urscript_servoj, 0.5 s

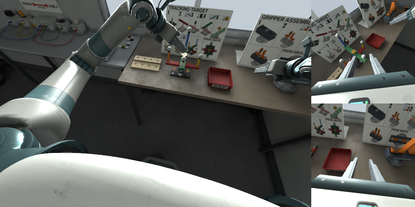R joints 80 68 -83 118 -133 65 62, 686 -403 157, 71 -4 -71, -6 -100 0, 44. L joints 67 28 -46 116 -119 87 25, 655 27 251, 49 -50 -71, -72 -70 -1, 51. Torso joints 656. Base. Camera 123 15 567, 53 13 -84, 23 -97 0
servoj([1.4028, 1.1937, -1.4425, 2.0623, -2.3140, 1.1329, 1.0832]) # right
rq_move(167) # right
servoj([1.1621, 0.4823, -0.8115, 2.0324, -2.0834, 1.5237, 0.4392]) # left
rq_move(153) # left
set_torso([0.656])
set_base([0.000, 0.000, 0.0000])

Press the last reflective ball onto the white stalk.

halt
